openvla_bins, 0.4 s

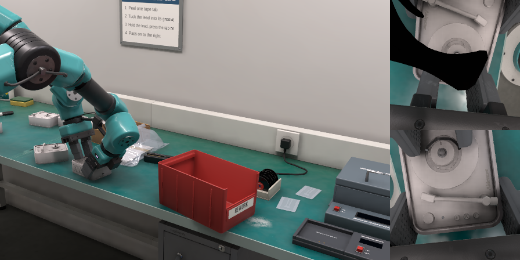R -306 119 1373, -51 62 60, 62 -23 75, 84. L -361 78 1402, 26 96 6, -62 22 -76, 30. Camera 1324, 3 -95 -31

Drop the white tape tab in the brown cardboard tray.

128 128 128 128 128 128 195 128 128 128 128 128 128 72
